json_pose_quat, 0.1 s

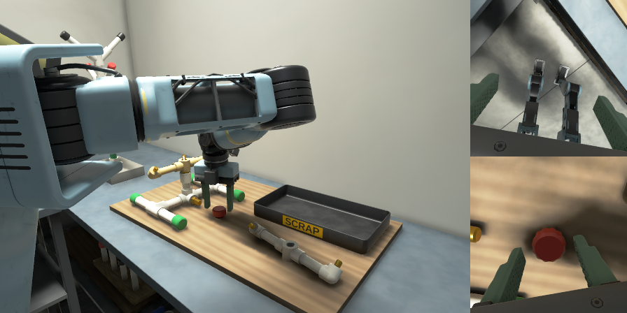R 476 -345 851, 1 0 -100, -18 -98 0, 57. L 352 98 1053, 0 0 -100, 0 -100 0, 110. Base. Camera -303 -540 1235, 94 17 -30, 17 -98 -4
{"right": {"position": [0.476, -0.345, 0.851], "rotation": [0.001, -0.996, 0.090, -0.003], "gripper": 0.057}, "left": {"position": [0.352, 0.098, 1.053], "rotation": [0.000, -1.000, 0.000, 0.000], "gripper": 0.110}, "base": [0.000, 0.000, 0.000]}

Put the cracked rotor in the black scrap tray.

{"right": {"position": [0.477, -0.342, 0.899], "rotation": [0.001, -0.994, 0.108, 0.001]}, "left": {"position": [0.352, 0.099, 1.053]}}
